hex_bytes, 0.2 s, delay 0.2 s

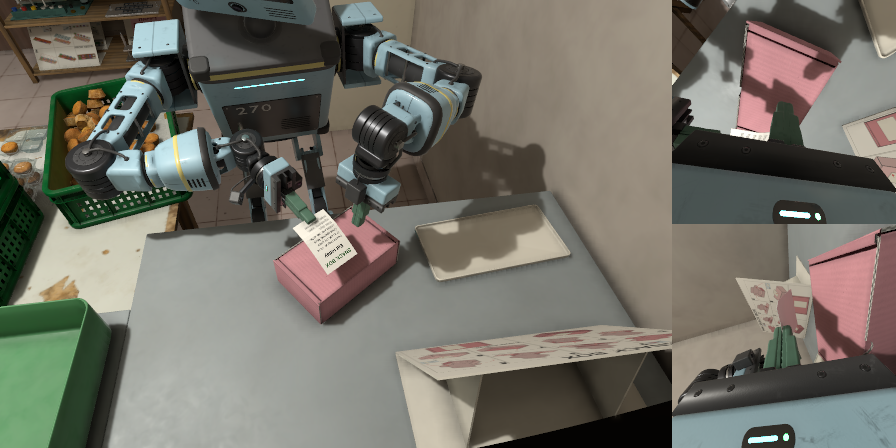R -69 637 555, 63 21 -75, -14 98 15, 0. L 30 652 565, -15 99 -5, 74 8 -66, 0. Base. Camera 808, -2 76 65, 100 2 0

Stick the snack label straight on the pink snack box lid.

7EC8107FC7EE7EB80EFFF80D8137F67FD7F37FBFFF800800800
